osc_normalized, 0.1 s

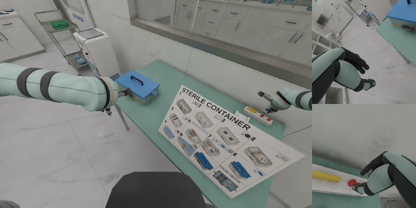R 488 -661 62, 0 0 -100, 26 -97 0, 13, tips 13 21 105, 13 57 105, 5 36 63. L 386 204 227, 0 0 -100, -64 -76 0, 24, tips 12 -21 105, 18 -57 105, 4 -57 105. Base. Head 0 44. Camera 140 -1 581, 62 0 -78, 0 -100 0

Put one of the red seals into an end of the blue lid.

[0.000, 0.006, -0.039, 0.000, 0.000, 0.000, 0.68, 0.000, 0.000, 0.000, 0.000, 0.000, 0.000, 0.000, 0.000, 0.000, 0.000, 0.000, 0.000, 0.000, 0.000, 0.000, 0.43, 0.000, 0.000, 0.000, 0.000, 0.000, 0.000, 0.000, 0.000, 0.000, 0.000, 0.000, 0.000, 0.000, 0.000]
